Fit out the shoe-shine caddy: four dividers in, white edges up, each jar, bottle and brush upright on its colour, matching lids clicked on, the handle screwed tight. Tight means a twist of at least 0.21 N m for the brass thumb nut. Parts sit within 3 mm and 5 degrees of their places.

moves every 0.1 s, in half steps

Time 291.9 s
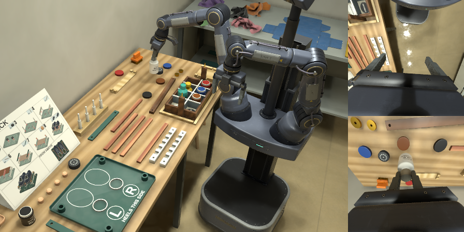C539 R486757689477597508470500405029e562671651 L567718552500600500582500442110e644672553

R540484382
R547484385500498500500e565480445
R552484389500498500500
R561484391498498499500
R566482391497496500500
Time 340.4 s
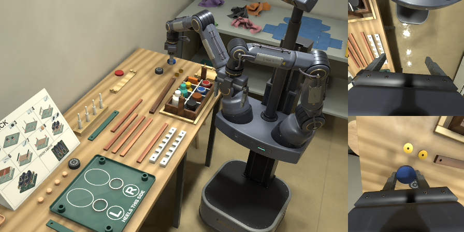C539 R511779721499600501496501400051e547683661 L569718546500600500582500443110e646672548

R565474395498502499500
R566478391
R565480393498502499500
R566478391
R566478391498502499500
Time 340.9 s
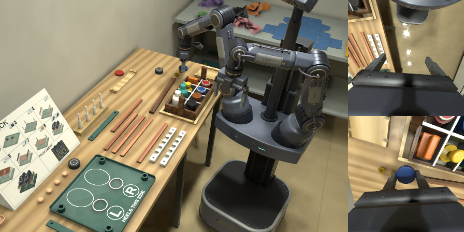C539 R529773692500600501494501400051e568669641 L568718546500600500582500443110e646672548

R565480395e589478423
R567480394498502499500e592488416
R567482394e597498417
R564488394498502499500e598508418
R559500403e589516426
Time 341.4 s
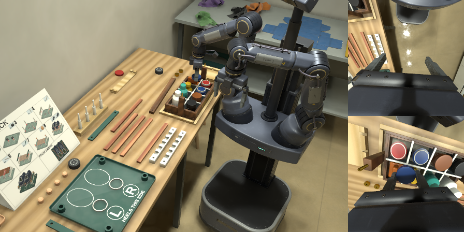C539 R546769663500600501492501400051e594667618 L568718546500600500582500443110e645673548

R543516431497502500500e554514454
R526528460
R510522485
R503510497
R502502501
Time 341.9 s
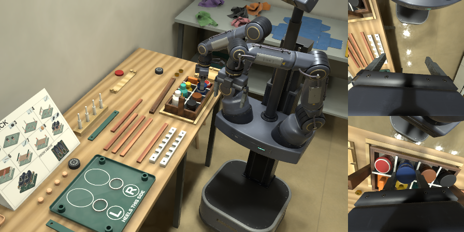C539 R552773653500600500491500400051e601669613 L568718546500600500582500443110e645673548

hold
hold
hold
R502512501
R502522501
R502524501
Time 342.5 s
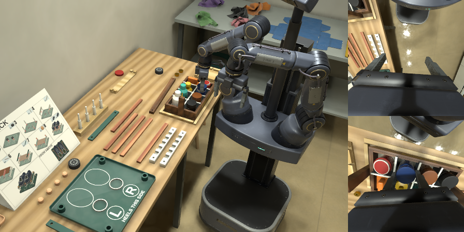C539 R552776653500600499491500400051e599668615 L569718546500600500582500443110e646673548

R500520500
R501516498
R503514500
hold
R503506500500500500511
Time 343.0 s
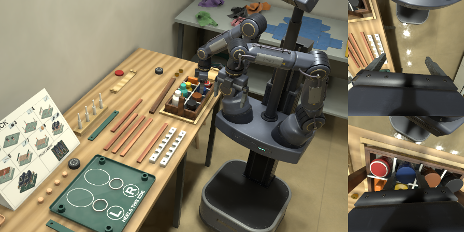C539 R552780653500600500491500400051e596667617 L569718546500600500582500443110e646672548

R503502500
R503498500
hold
hold
hold
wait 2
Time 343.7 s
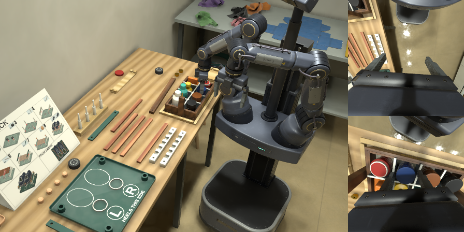C539 R552779652500600500491500400062e597667617 L568718546500600500582500443110e645673548

hold
R496478505
R484458510500500500509
R451462524500504503500
R414480540500506506500e435488542
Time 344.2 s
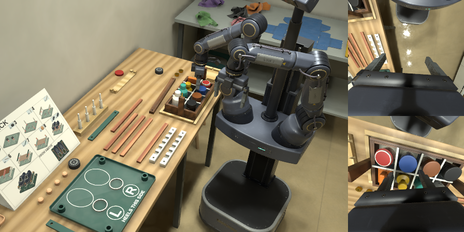C539 R544773656498600500489500401071e597667617 L569718546500600500582500443110e645673548

R395498550500508506500
R389510553501512508500
R385514555502512510500
R387514553502512510500
R387514553502510510500
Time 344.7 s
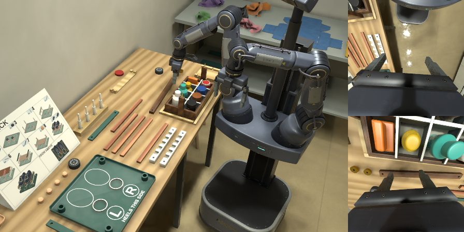C539 R513776671492600502479500402071e572668636 L568718546500600500582500443110e646672548

R388514555502510510500
R389514553502512510500
R387514553502512510500
R387514553502512510500
R387514553504512508500e431552554
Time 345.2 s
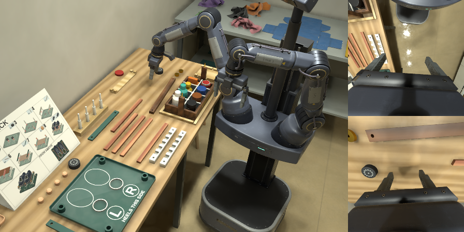C539 R482780685486599504469500405071e552678653 L568718546500600500582500443110e646672548

R388514555505510510500e433558551
R388512555504510511500
R387512553504512511500
R388512555505512510500
R396512551505510507500
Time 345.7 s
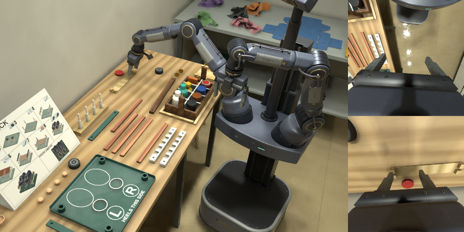C539 R451784700479597509459500409071e532696664 L568718546500600500582500443110e646672548

R400512549504510508500
R418510541504508508500
R437506531503506505500
R462500517502504504500
hold
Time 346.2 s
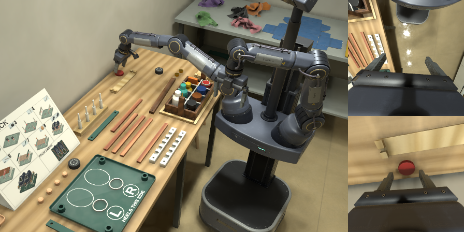C539 R433787708476596512454500411071e518720667 L568718546500600500582500443110e646672548

R500496503
R503496503502500501500
hold
R500506500
R497518497
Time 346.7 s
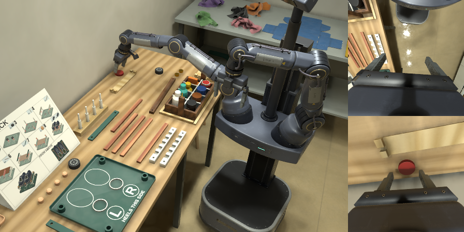C539 R433788708475596513454500411071e518720667 L568718546500600500582500443110e646672548

R497526497
R498526499
R500520500
R502512501500500500460
R503506500500500500460
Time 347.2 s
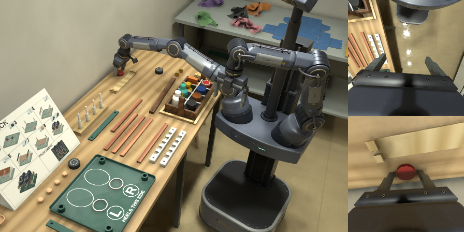C539 R432794708476596513454500411071e517724668 L568718546500600500582500443110e646672548

R503502500500500500460
R503500500500500500460
R503500500500500500460
R503498500500500500490
R503498500500500500490
R503498500500500500490
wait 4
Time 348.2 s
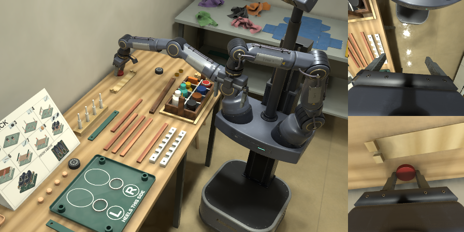C539 R432794708476596513454500411051e516725667 L568718546500600500582500443110e646672548

R510474495
R520452488
R542446475
R561460462
R574466453
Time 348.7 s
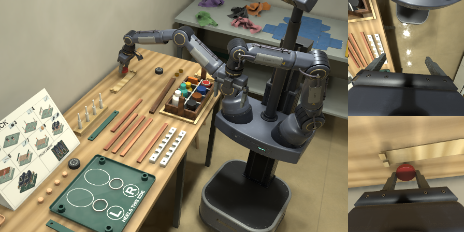C539 R441784701475596513454500411051e524708665 L568718546500600500582500443110e646672548

R590474443e569402477
R608478434
R618478432498498499500
R621480435
R623482439
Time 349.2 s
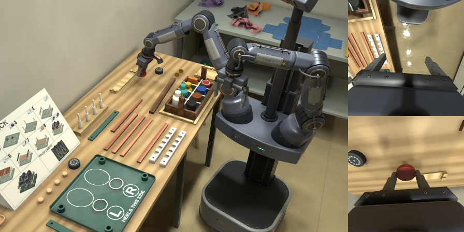C539 R471779684475596513455500411051e545682655 L568718546500600500582500443110e646673548

R624480443
R625480451
R628480457498498499500
R632480465
R631480472
